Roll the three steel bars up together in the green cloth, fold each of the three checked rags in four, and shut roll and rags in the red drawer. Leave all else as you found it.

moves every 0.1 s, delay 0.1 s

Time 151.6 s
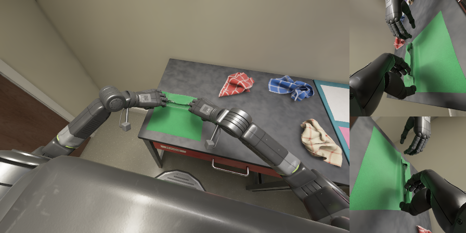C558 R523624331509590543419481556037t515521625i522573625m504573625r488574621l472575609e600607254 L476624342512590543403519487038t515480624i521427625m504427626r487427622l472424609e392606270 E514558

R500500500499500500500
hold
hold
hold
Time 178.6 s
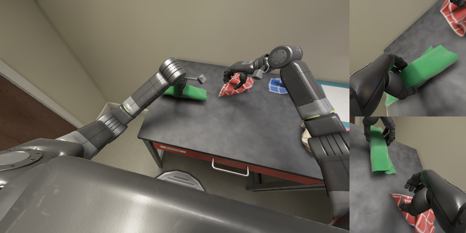C559 R563611364498600503433496575038t515520624i521573625m504573625r487573622l472575610e604583275 L505620364500600501475501403045t518482625i520421626m504422626r487424621l472428609e436606304 E514558

L501480512
L502482515
L502483518
L502485519
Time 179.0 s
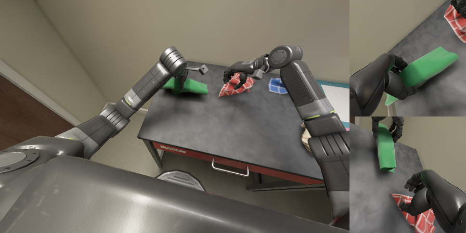C559 R563611364498600503433496575038t515520624i521573625m504573625r488573622l472575610e604583275 L506614369500600500475500403045t518482625i520421626m504422626r487424621l472428609e439603308 E514558

L503487518
L503490515
L501492511
L500494506
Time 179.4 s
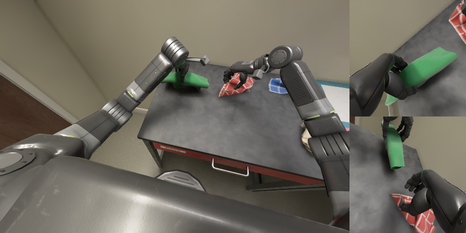C559 R563611364498600503433496575038t515520624i521573625m504573625r488573622l472575610e604583275 L507611376500600500475500403045t518482625i520421626m504422626r487424621l472428609e442599312 E514558

hold
hold
hold
hold
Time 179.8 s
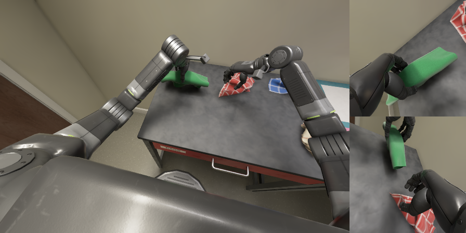C559 R563611364498600503433496575038t515520624i521573625m504573625r488573622l472575610e604583275 L507611377500600500475500403045t518482625i520421626m504422626r487424621l472428609e443598313 E514558

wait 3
L500499502
L501502506
L502505510
L503507513
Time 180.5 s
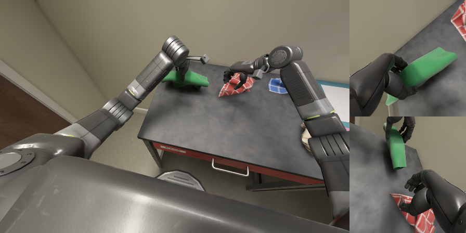C559 R563611364498600503433496575038t515520624i521573625m504573625r487573622l472575610e604583275 L507612379500600500475500403045t518482625i520421626m504422626r487424621l472428609e443598313 E514558

L503508514
L503509515
L503510514
L503510514
